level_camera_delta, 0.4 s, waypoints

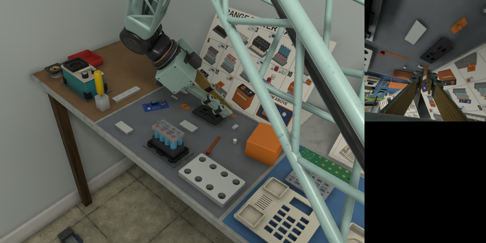R 136 578 767, 70 71 0, 14 -15 98, 11. Camera 643, 1 64 77, 100 -1 0

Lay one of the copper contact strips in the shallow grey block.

R378458424485554491496
